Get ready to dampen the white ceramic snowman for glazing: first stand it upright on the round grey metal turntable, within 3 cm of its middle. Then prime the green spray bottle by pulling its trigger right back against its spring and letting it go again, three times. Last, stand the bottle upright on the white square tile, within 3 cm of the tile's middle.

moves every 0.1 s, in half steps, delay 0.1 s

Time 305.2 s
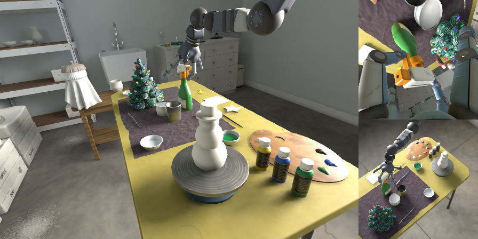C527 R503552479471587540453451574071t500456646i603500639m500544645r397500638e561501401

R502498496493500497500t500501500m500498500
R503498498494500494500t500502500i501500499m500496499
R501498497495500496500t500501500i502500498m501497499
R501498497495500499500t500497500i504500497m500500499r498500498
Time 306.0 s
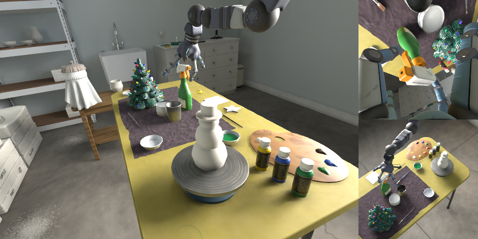C527 R503551478475591533451459577098t500442646i609500634m500556646r389500631e559499404

Ri504500496m500501500
Rt500501500
Ri505500495
R500500500499504503500t500502500m500497500
R500500500493528511500t500505500m500494500
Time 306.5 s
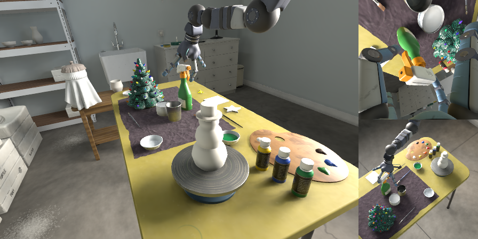C527 R503551478475591533451459577102t500441646i609500634m500559646r385500629e559499404

R498500501487556522500
R498502501483572529500t500504500m500494500
R500504500480580533500t500505500m500495500
R501506502479582536500m500495500
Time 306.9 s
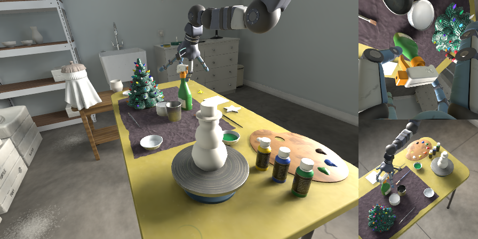C527 R503551478474590534487461591092t500446646i610500633m500553646r385500629e559499403

R497508499479582536500t500505500m500495500
R499510503478584537500t500505500m500495500
R498510504478580537500t500505500m500495500
R499510503484566531500t500505500m500495500
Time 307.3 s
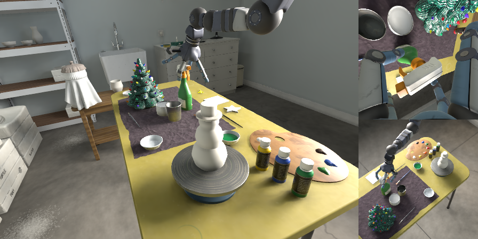C527 R503553478472589537552481584080t500452646i610500633m500548646r385500629e560500402

R498508501487546522500t500505500m500495500
R498504501493524511500t500505500m500496500
R499500503498508504500t500505500m500496500
Rt500505500m500496500
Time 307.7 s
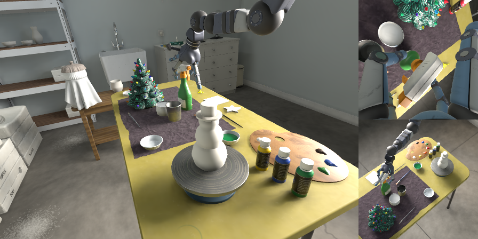C527 R502555479471588538580500560068t500458646i610500633m500542646r385500629e561500402

Rt500505500m500496500
Rt500505500m500496500
Rt500505500m500496500
Rt500505500m500496500
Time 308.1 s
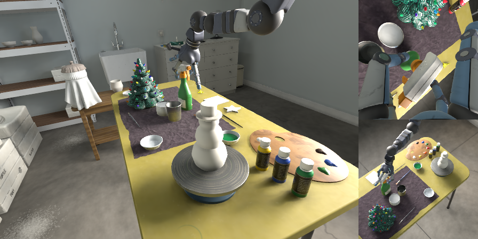C527 R502555479471588538580500560058t500464646i610500633m500538646r385500629e561500402

Rt500505500m500496500
Rt500505500m500496500
Rt500505500m500496500
Rt500505500m500496500
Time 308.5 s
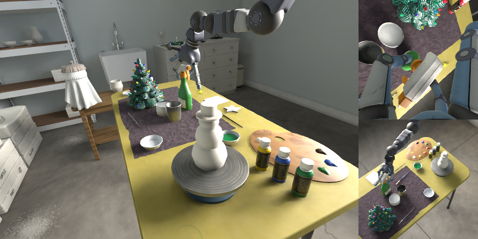C527 R502555479471588538580500560047t500470646i610500633m500533646r385500629e561500402

Rt500505500m500496500
Rt500505500m500496500
Rt500505500m500496500
Rt500505500m500496500
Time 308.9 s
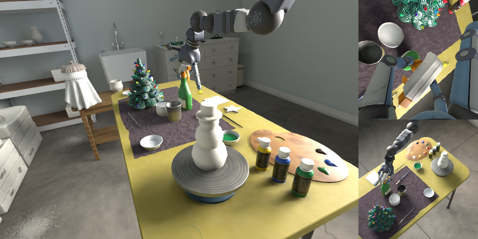C527 R502555479471588538580500560036t500477646i610500633m500529646r385500629e561500402

Rt500499500m500496500
Rm500496500
Rt500507497i504500496m500492497r501500501
Rt500520491i502500498m500477488r504500503
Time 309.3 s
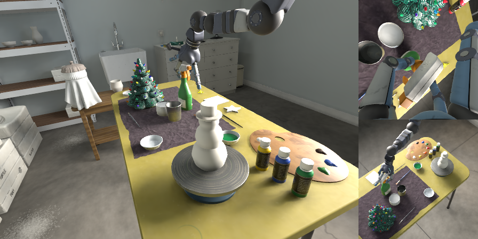C527 R502555479471588538580500560032t500477647i610500633m500525646r385500629e561500402

Rt500529483i499500501m500465476r506500505
Rt500528482i496500503m500461473r506500505
Rt500528482i495500503m500461473r506500505
Ri495500504r506500505
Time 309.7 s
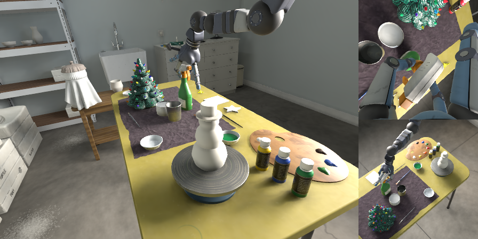C527 R502555479471588538580500560026t500481646i608500635m500523645r390500633e561500402

Ri493500504r507500505
Ri493500504r506500504
hold
Ri494500503r504500502
